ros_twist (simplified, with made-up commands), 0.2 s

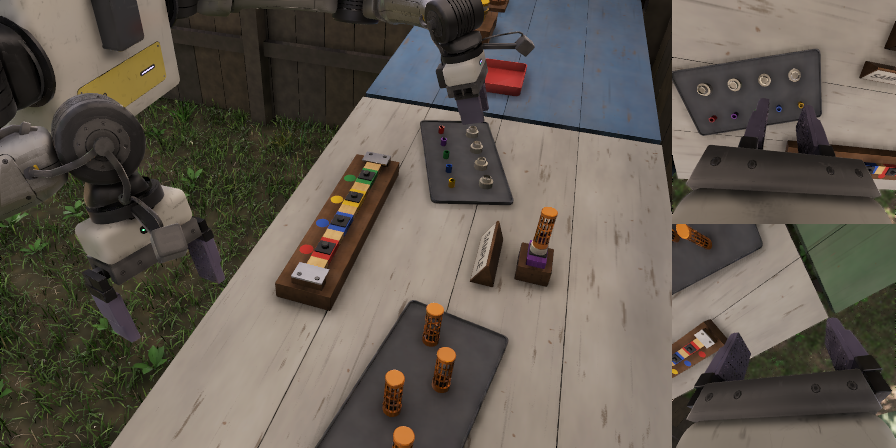R 420 -372 204, 29 -11 -95, -35 -94 0, 94. L 626 257 142, 34 0 -94, 0 -100 0, 36. Camera 728 -689 628, -28 72 -63, 93 36 0

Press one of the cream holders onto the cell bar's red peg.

right_twist: {linear: {x: 0.000, y: 0.000, z: 0.000}, angular: {x: 0.00, y: 0.00, z: 0.00}}
right_gripper: {position: 0.094}
left_twist: {linear: {x: 0.135, y: -0.051, z: -0.179}, angular: {x: 0.00, y: 0.00, z: 0.00}}
left_gripper: {position: 0.036}
